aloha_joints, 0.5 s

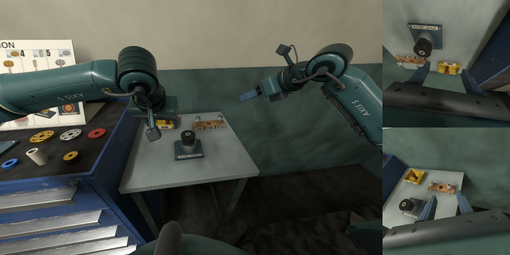R joints 59 62 -28 115 -106 78 17, 523 -274 211, 71 32 -63, 41 -91 0, 46. L joints 103 25 -82 113 -105 94 -104, 461 37 162, 51 -5 -86, 16 99 4, 75. Torso joints 302. Base. Head -7 37. Camera 116 -11 395, 80 -10 -60, -13 -99 0
[1.791, 0.440, -1.426, 1.967, -1.834, 1.635, -1.808, 0.68, 1.036, 1.077, -0.494, 2.002, -1.850, 1.368, 0.305, 0.42, 0.302, 0.000, 0.000, 0.000, -0.131, 0.639]

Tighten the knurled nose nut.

[1.821, 0.551, -1.449, 2.194, -2.017, 1.679, -1.574, 0.68, 1.037, 1.077, -0.494, 2.002, -1.851, 1.368, 0.306, 0.42, 0.302, 0.000, 0.000, 0.000, -0.130, 0.638]
